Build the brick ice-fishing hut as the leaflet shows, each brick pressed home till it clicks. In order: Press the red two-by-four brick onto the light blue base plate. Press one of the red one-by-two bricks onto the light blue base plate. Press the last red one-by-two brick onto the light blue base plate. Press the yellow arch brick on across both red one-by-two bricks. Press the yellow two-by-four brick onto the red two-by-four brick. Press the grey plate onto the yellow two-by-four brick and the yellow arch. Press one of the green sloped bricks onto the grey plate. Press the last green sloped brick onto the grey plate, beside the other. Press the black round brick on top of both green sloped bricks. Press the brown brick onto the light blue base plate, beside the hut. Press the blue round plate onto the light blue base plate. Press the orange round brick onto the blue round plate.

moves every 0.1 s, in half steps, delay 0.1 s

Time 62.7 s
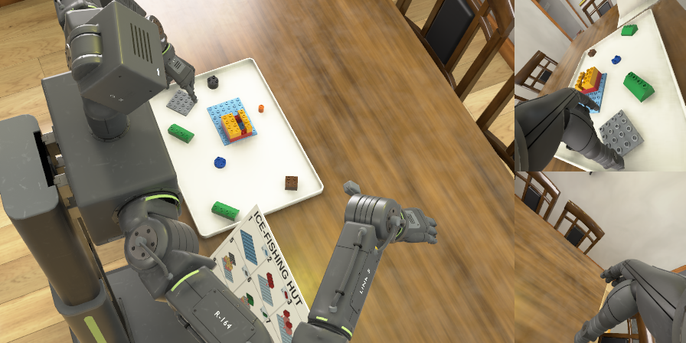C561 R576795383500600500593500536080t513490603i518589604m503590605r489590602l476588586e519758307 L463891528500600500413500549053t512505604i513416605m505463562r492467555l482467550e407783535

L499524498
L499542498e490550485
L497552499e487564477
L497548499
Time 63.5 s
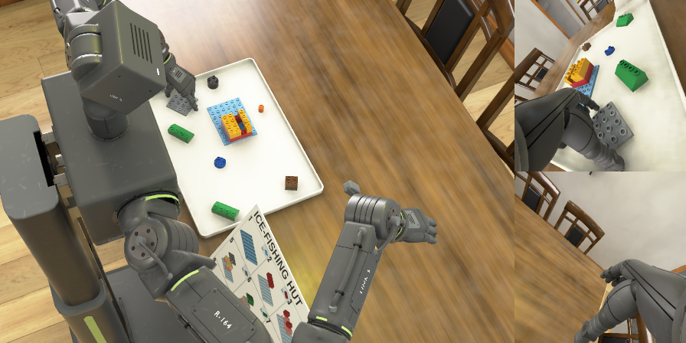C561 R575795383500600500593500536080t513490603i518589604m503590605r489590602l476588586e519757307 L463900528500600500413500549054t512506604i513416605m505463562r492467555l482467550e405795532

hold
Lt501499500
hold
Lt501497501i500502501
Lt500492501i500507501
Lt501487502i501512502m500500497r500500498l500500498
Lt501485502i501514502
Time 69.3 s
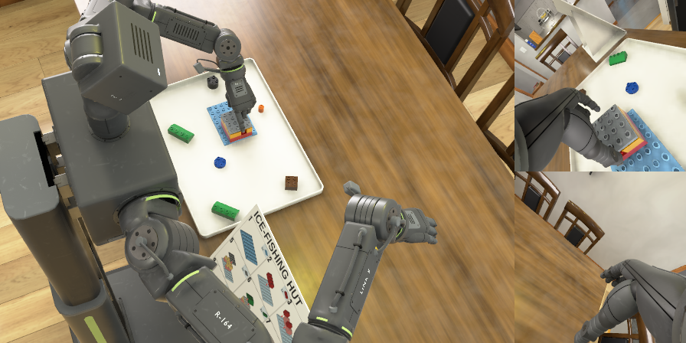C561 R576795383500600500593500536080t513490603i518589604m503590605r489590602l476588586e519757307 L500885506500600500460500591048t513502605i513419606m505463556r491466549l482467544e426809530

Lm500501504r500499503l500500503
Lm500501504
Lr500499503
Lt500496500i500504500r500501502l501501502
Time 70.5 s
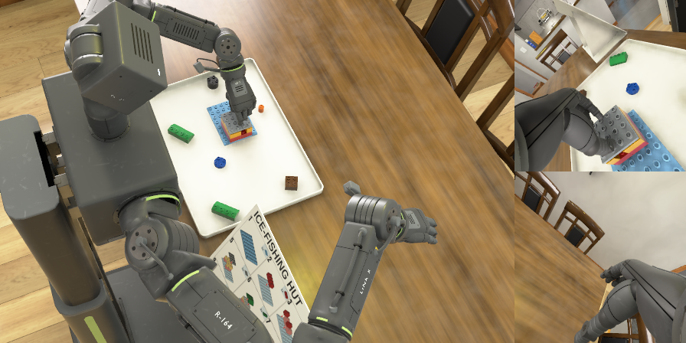C561 R576795383500600500593500536080t513490603i518589604m503590605r489590602l476588586e519757307 L500884506500600500460500591020t513484605i512440606m505464562r491466556l482468550e426809530

Lt500495499i501509498m500500499r500500499l500499499
Lt500498500i500502500m500500501r500501500l500499500
Lt500499500i500501500m500500501r500501500
Lt500494499i500505499m500500499r500500499l500500499
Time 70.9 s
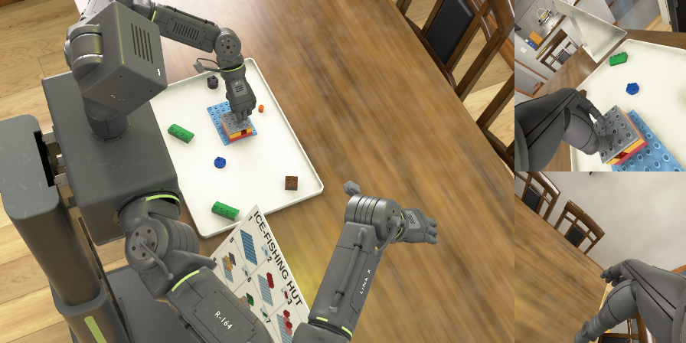C561 R576795383500600500593500536080t513490603i518589604m503590605r489590602l476588586e519757307 L500884506500600500460500591012t513479604i513446605m505464562r491466555l482467550e426809530

Lt500499500i500501500m500499500r500499500l500501500
Lt500496499i500504499m500500499r500499500
L497502499t500501501i500496501m500500501r500500501
hold
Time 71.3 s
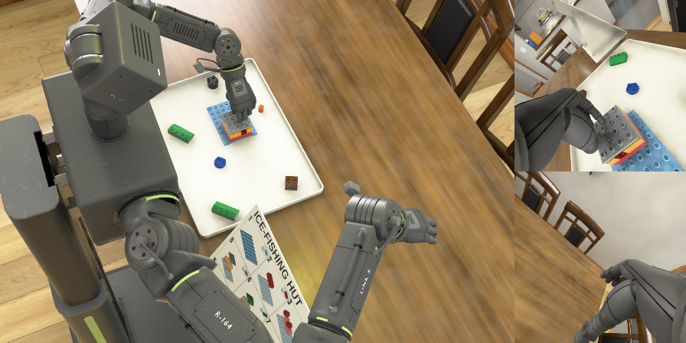C561 R576795383500600500593500536080t513490603i518589604m503590605r489590602l476588586e519757307 L500884506500600500460500591008t513476604i513448605m505463562r492466555l482468550e426809530

hold
L498500501
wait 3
L497504499
L497508499
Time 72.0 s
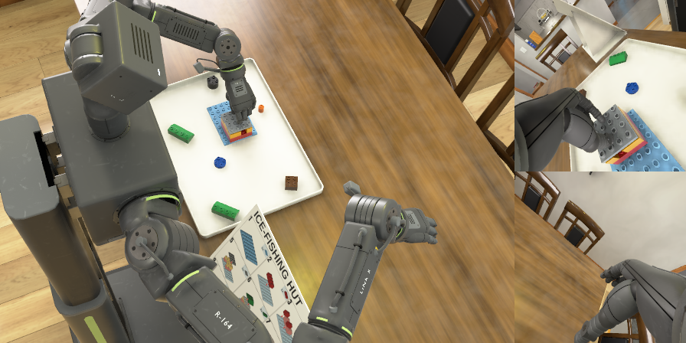C561 R576795383500600500593500536080t513490603i518589604m503590605r489590602l476588586e519757307 L500885506500600500460500591011t513477605i513445606m505463563r492466556l482468550e426809530

L497514499
L499516498
L499518498
L497524499t500500499
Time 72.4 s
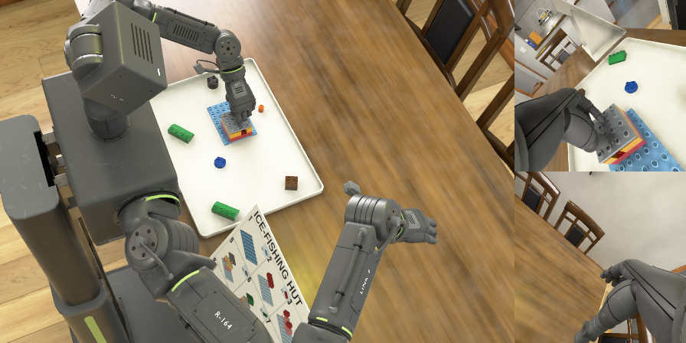C561 R576795383500600500593500536080t513490603i518589604m503590605r489590602l476588586e519757307 L500886506501600500459500591010t513477605i513445605m505463563r492466556l482468550e427810529

L497530499t500499499i499499500
L498536501
L496536502t500497500
L496530502t500496500i500501500
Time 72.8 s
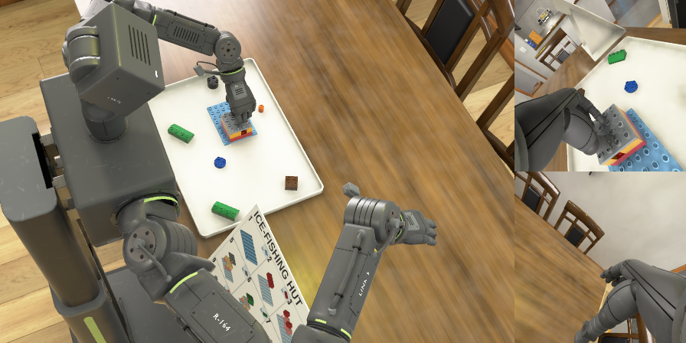C561 R575795383500600501593500536080t513490603i518589604m503590605r489590602l476588586e519757308 L500887506501600500459500591011t513479604i513447605m505463563r492466556l482468550e427811529

L496520502t501491499i501505499m500500498r500500498l501499499
L496508502t501487497i501510497m500500497l501500498
L497500504r500500497e500492504
L497492499i501506498m500500497l501500498
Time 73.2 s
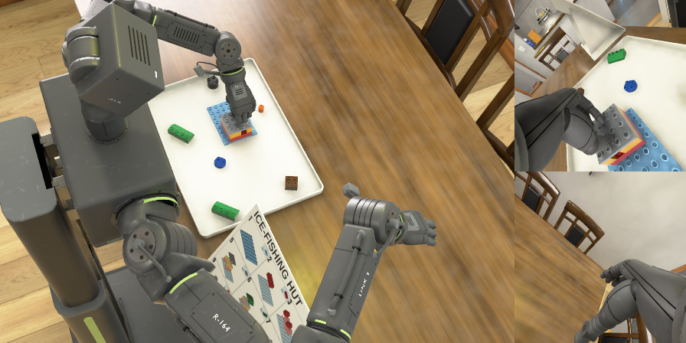C561 R575795383500600501593500536080t513490603i518589604m503590605r489590602l476588586e519757308 L500887506500600501459499591008t513477604i513450604m505463561r492466554l482467549e427811529

L497482499t501495499i501504499m500500497r500500498l501500498
L497476499t500497500i500502500r500500498
L497480499t500500501i500500501m500500497r500500498l500500498
Lt500502501i500498501r500500498
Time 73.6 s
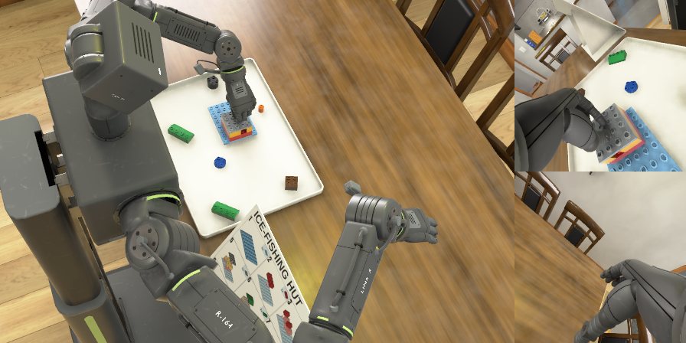C561 R576795383500600500593500536080t513490603i518589604m503590605r489590602l476588586e519757307 L500886506500600500459500591000t513470603i514452603m505463557r492466552l483467547e427809530

L498494501t500503501i500497501r500499499l500499499
Lt500506501i499493501m500500505r500500504l500500504
Li498492501l500500504
Li498493501
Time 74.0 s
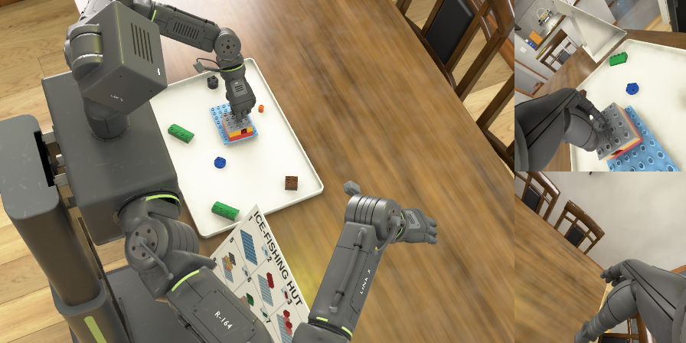C561 R576795383500600500593500536080t513490603i518589604m503590605r489590602l476588586e519757307 L500884506500600500460500591004t513473604i514449605m506463557r492466551l482467546e427808530

Li499498500
Li500501500m500500502r500500501l500500501
hold
L497496499t499506500i500496500
L493488499t499511500i500490500
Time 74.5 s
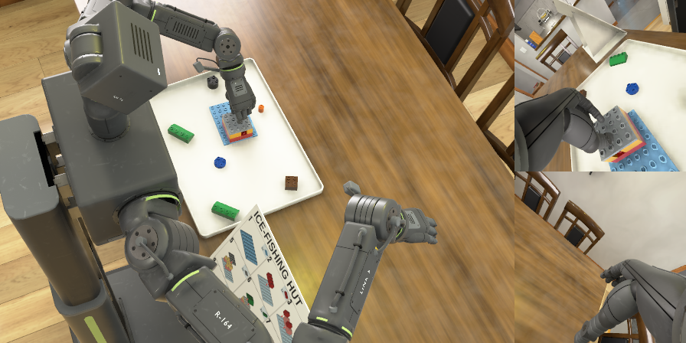C561 R576795383500600500593500536080t513490603i518589604m503590605r489590602l476588586e519757307 L500884506500600500460500591010t513476604i512444605m506463562r492467555l482467550e426808530

L479484497500496500500t500516500i500485500
L455488493500486500500t500518500i500483500
L431498491498476501500t500519500i500482500
L420508490498466501500t500513500
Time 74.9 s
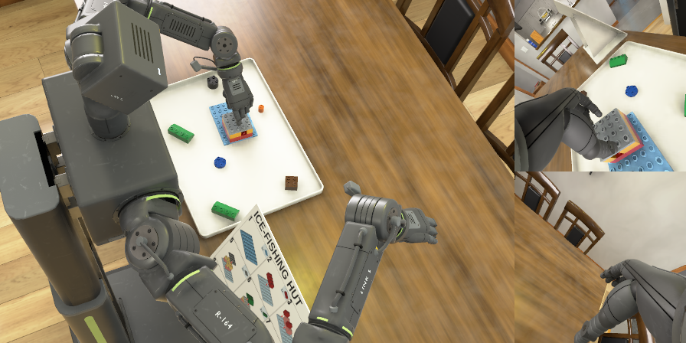C561 R576795383500600500593500536080t513490603i518589604m503590605r489590602l476588586e519757307 L497883506500600500457500590033t513491605i512429606m506463562r492467555l482467550e424806531

L415512490498458501500
L415516490498454501500
L417518489500454500500
L418518491500454500500
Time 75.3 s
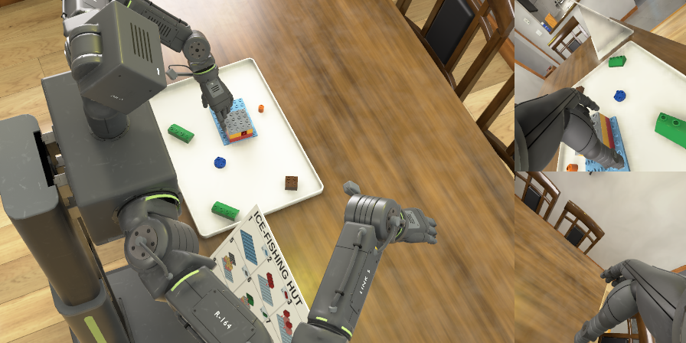C561 R575795383500600500593500536080t513490603i518589604m503590605r489590602l476588586e519757307 L484884505500600500439500579052t512505604i512416606m506463562r492467555l482467550e413797533

L418518491500454500500
L417520493500456500500
L425520492500462500500
L443518492498474501500
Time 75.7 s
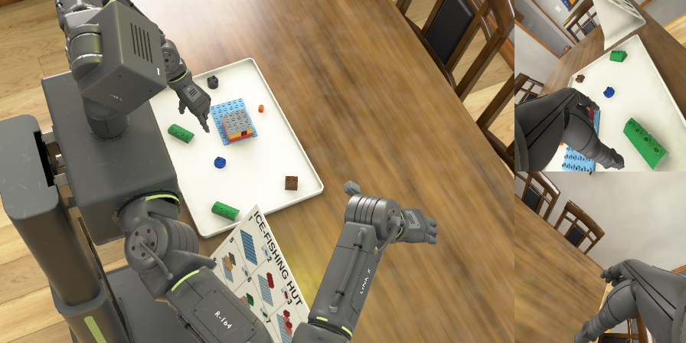C561 R576795383500600500593500536080t513490603i518589604m503590605r489590602l476588586e519757307 L471888504500600500421500561052t513505605i512417606m506463562r492467555l482467550e408788535

L462514494
L478510495500494500500
hold
hold
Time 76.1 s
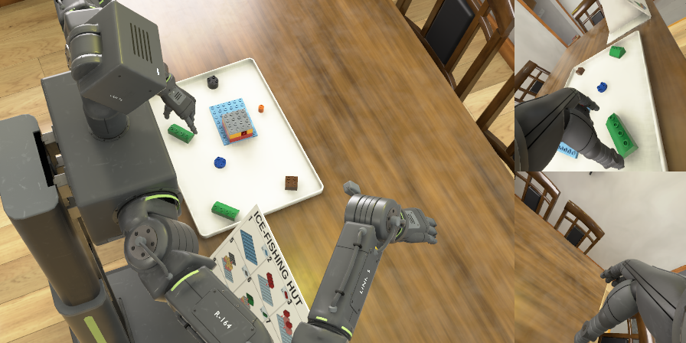C561 R576795383500600500593500536080t513490603i518589604m503590605r489590602l476588586e519757307 L464890503500600499414500552052t513505605i512417606m506463562r492467555l482467550e406786535

hold
hold
L499508498
L499518498
L499530498
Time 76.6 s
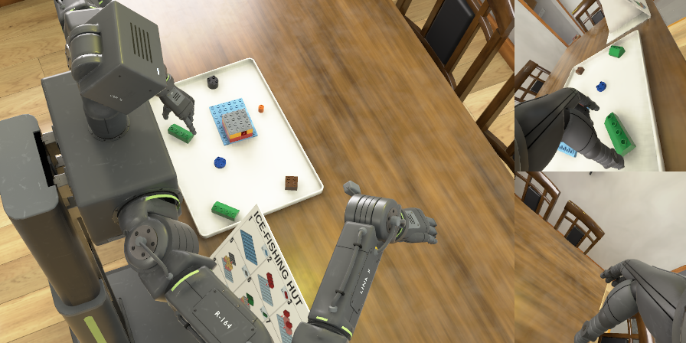C561 R576795383500600500593500536080t513490603i518589604m503590605r489590602l476588586e519757307 L463891503500600499414500551052t513505605i512417606m506463562r492467555l482467550e406786535

L499538498e493540486
L498536501e490540485
L498528501e489532485
L498516501502498499500e494518492
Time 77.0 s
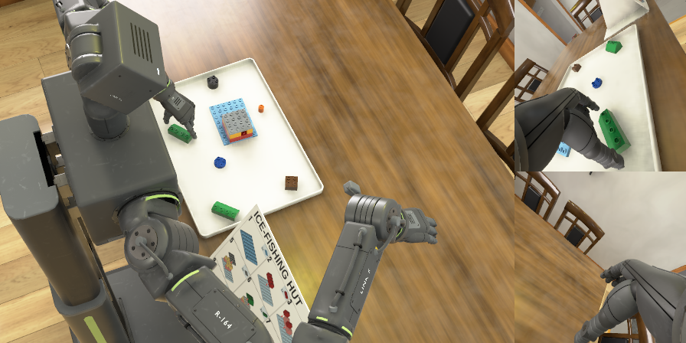C561 R576795383500600500593500536080t513490603i518589604m503590605r489590602l476588586e519757307 L463896503500600499414500551052t513505605i512417606m506463562r492467555l482467550e405792533

hold
L497502499
hold
hold
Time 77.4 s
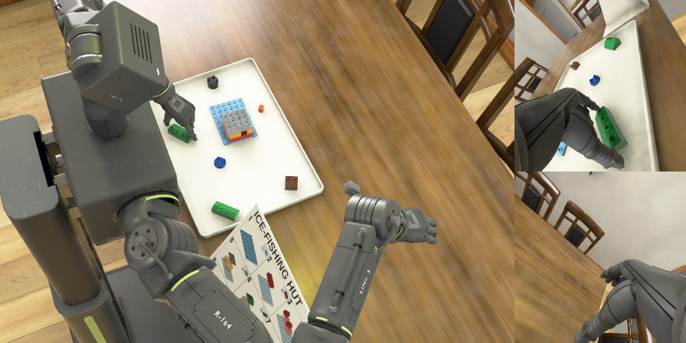C561 R576795383500600500593500536080t513490603i518589604m503590605r489590602l476588586e519757307 L463898503500600500414500551052t513505605i512417606m506463562r492467555l482467550e405794532

hold
hold
L500500500t500495500i500504500
L502500499
Lt500495500
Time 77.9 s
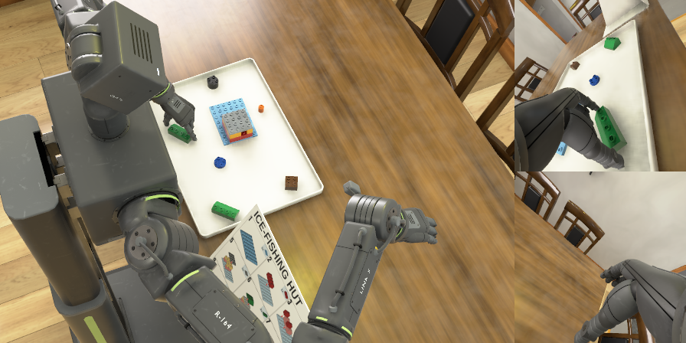C561 R576795383500600500593500536080t513490603i518589604m503590605r489590602l476588586e519757307 L463898503500600500414500551051t513503605i512418606m506463562r492467555l482467550e405794532

L501498497t500496500i500503500
L501498497t500496500i500504500
L501496497t500496500e509496505
L501488497t500499500i500500499
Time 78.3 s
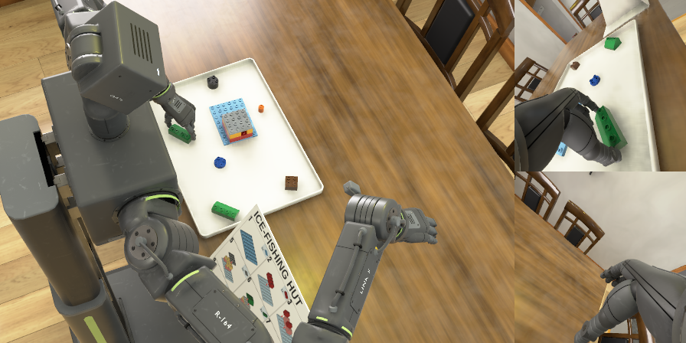C561 R576795383500600500593500536080t513490603i518589604m503590605r489590602l476588586e519757307 L464898503500600500414500551042t513498605i512423606m506463562r492467555l482467550e405794532

L502474499t500495500i500504500m500500499
L509452500t501488500i501512501m500500497r500500498l500500498e490466507
L521432501500496500500t501483500i501517501l501500498e482462504
L530432503500484500500m500500497r500500497
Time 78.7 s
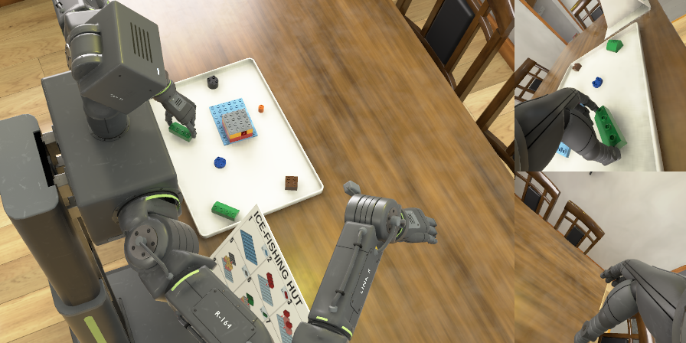C561 R576795383500600500593500536080t513490603i518589604m503590605r489590602l476588586e519757307 L464895503500600500414500551040t513496605i512424605m506463561r492467555l482467550e405791533

L540440505500470500500t500483499i501517499m500500497l501499498
L545454510500460500500r500500498
L550464516502454499500t501483499m500500497r500500498l500500498
L552472520502452499500r500500498l500500498
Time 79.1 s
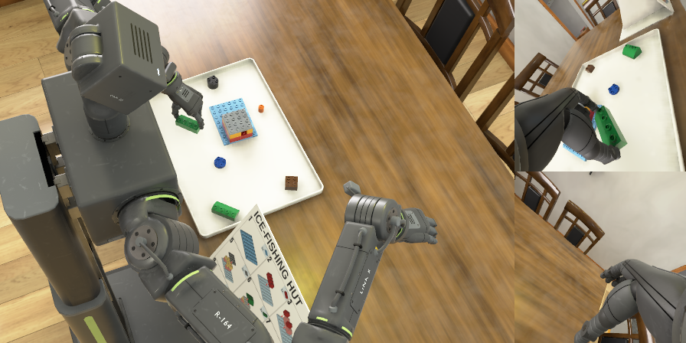C561 R576795383500600500593500536080t513490603i518589604m503590605r489590602l476588586e519757307 L470885503499600499408500540039t512495605i513425606m506463557r492467552l483467547e399790530

L553480519502452499500
L554484516501452497500m500500498r500500498l500500498
L557488513501452497500
L557492513501452497500
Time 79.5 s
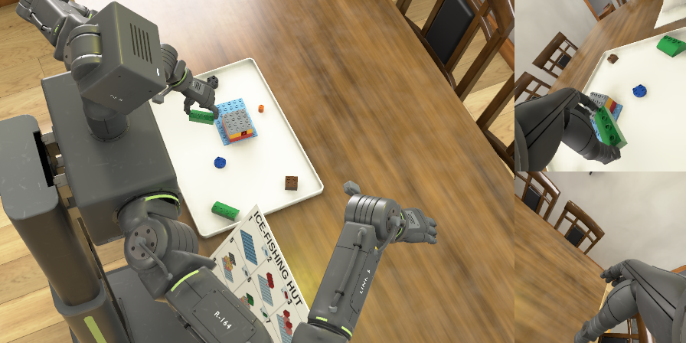C561 R576795383500600500593500536080t513490603i518589604m503590605r489590602l476588586e519757307 L479882506500600500401500514039t513495605i513425605m506463555r492467550l482467545e392802521

L557494513502452499500m500499498r500499499l500499499
L557494513502454499500
L557496513500454500500
L559500512500458500500
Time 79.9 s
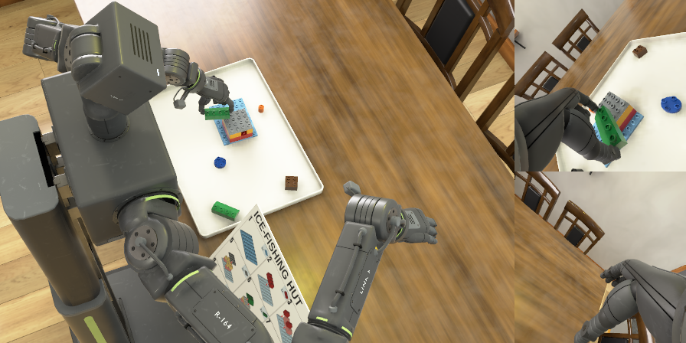C561 R576795383500600500593500536080t513490603i518589604m503590605r489590602l476588586e519757308 L488880508500600500401500488040t513495605i513425605m506462553r492466548l482466543e393818509

L556504511500464500500r499499499l500499499
L544508508
L526512503501488497500
L512512501
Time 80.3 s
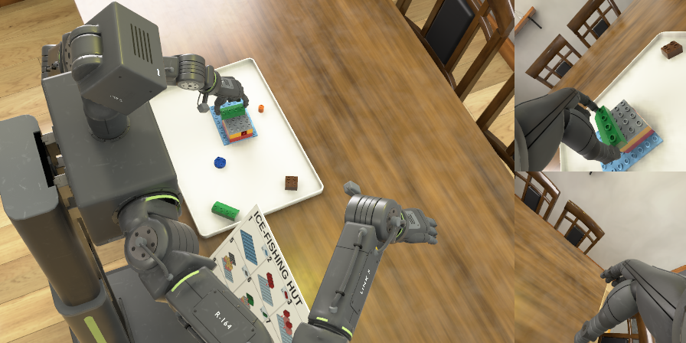C561 R576795383500600500593500536080t513490603i518589604m503590605r489590602l476588586e519757307 L498881510500600500405500467040t513495605i513425605m506462552r491465547l482465543e401830501

L501510502
L498506501
L498502501500500500500
hold
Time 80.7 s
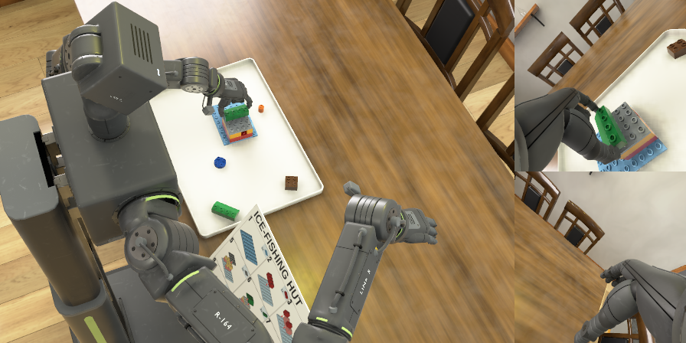C561 R576795383500600500593500536080t513490603i518589604m503590605r489590602l476588586e519757307 L499883510501600500406501466040t513495605i513425605m506462552r491465547l482465543e402831500

hold
hold
L497502499497500499500
L497504499495498498500
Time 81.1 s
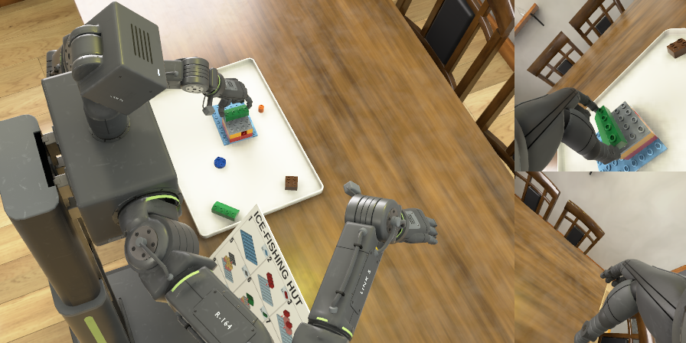C561 R576795383500600500593500536080t513490603i518589604m503590605r489590602l476588586e519757307 L499883510500600500406500466040t513495605i513425605m506462552r491465547l482465543e402831500

L497506499
L497508499
L497508499498500501500
L497508499
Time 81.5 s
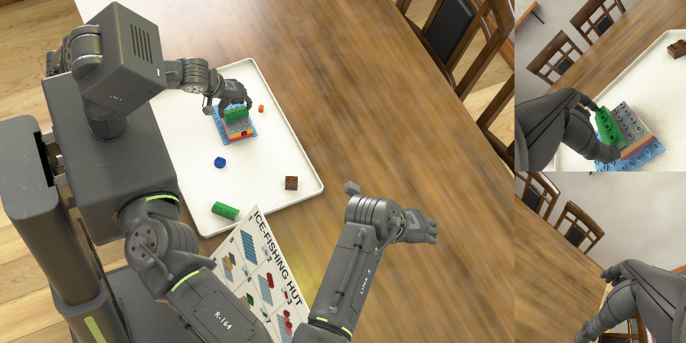C561 R576795383500600500593500536080t513490603i518589604m503590605r489590602l476588586e519757307 L499884510501600498406500465040t513495605i513425605m506462552r491465547l482465543e402831499

L498504501
hold
hold
L498506501t501479498i501521499r500499500
L498510501t502468494i502532495m500500501l500500501
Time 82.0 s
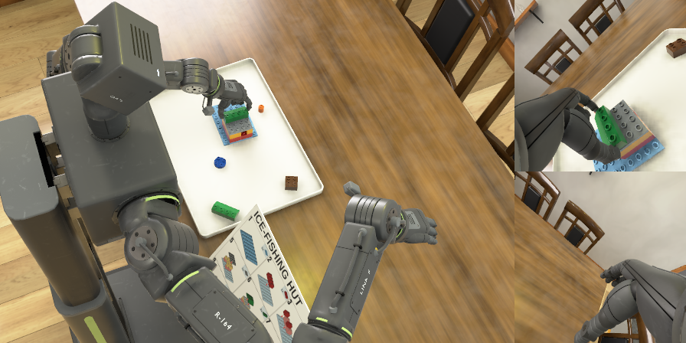C561 R576795383500600500593500536080t513490603i518589604m503590605r489590602l476588586e519757307 L499885510501600497406500465040t513495605i513425605m506462552r491465547l482465543e402831500

L498516501t503466494i503533495
L498520501t503465493i504534494
L498524501
L498528501
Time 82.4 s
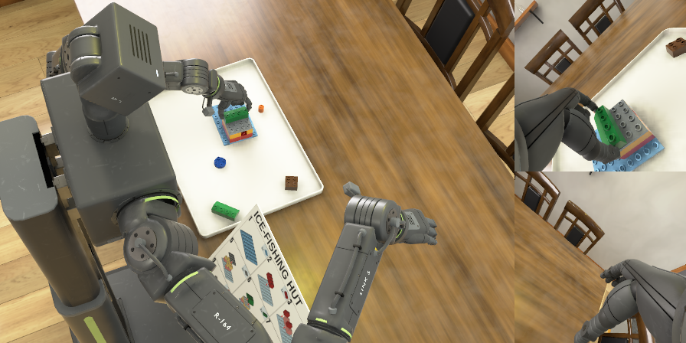C561 R575795383500600500593500536080t513490603i518589604m503590605r489590602l476588586e519757308 L499885510501600498406500465039t513495605i513425605m506462553r491464547l481465543e402832499

hold
hold
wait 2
L497508499500500500500t501482499i501517499
L497498499t500499500i500500501
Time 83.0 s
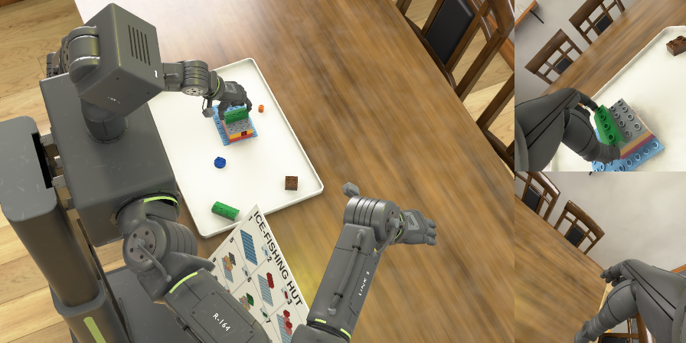C561 R575795383500600501593500536080t513490603i518589604m503590605r489590602l476588586e519757308 L499887510501600498406500465039t513495604i514426605m506462553r491464547l481465543e403832499

L497494499t500501500i500499500
L498492501t500502500i500499500
L497484499t500502500i500499500
L497472495t500502500i500498500
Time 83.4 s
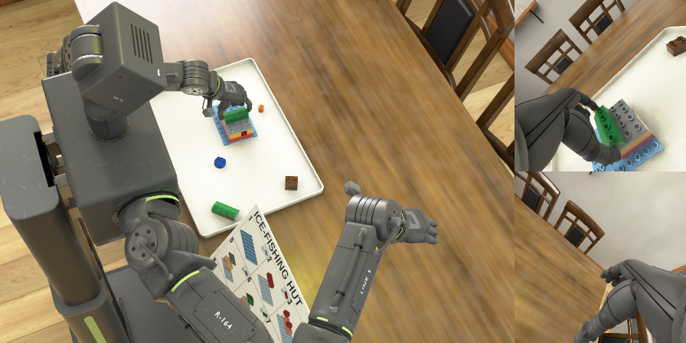C561 R576795383500600500593500536080t513490603i518589604m503590605r489590602l476588586e519758308 L499886510501600498406500465043t513498604i513423605m506462553r491464547l481465543e402832499

L496458473500502500500t500508500i500493500m500501503r500500501l500501502
L496450449500506500500t500506500m500501506r500503503l500501503
L494462418500518500500i500497500m500501506r500502505l501502504
L494482399502530499500m500500505r500501503l500500503
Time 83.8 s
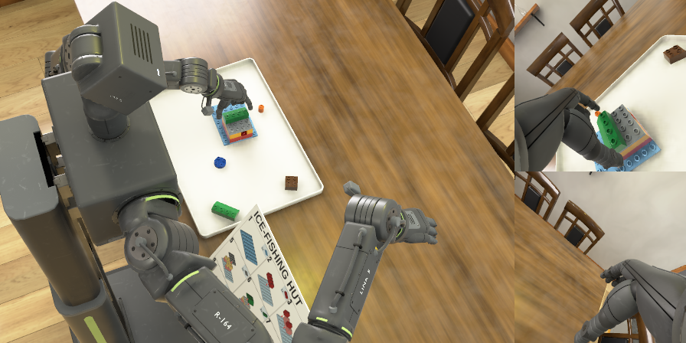C561 R576795383500600500593500536080t513490603i518589604m503590605r489590602l476588586e519757307 L499881506501600498406500466052t513504604i513416605m506463556r491465549l481466545e401831499

L491502389502540499500m500500503r500500502l500500501
L491516384500546500500m500500502r500500502l500500501
L491522384500548500500r500501502
L490526383500548500500m500500501r500500502l501500501
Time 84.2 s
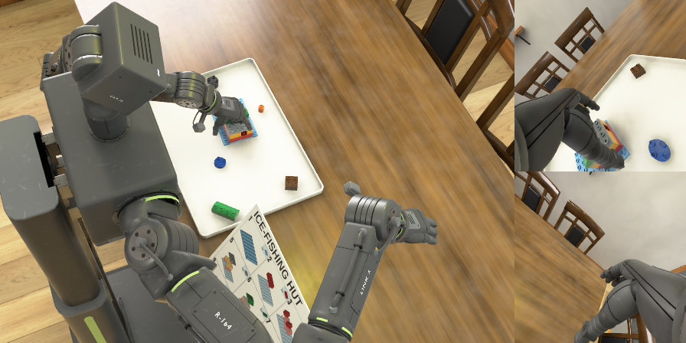C561 R576795383500600500593500536080t513490603i518589604m503590605r489590602l476588586e519757307 L498879490501600499401501484052t513505604i513417606m506463561r491466552l481466548e400832497

L491526384500548500500r500500502l501500501
L490526383500548500500
L491526384500548500500
L491528384500546500500l500501501
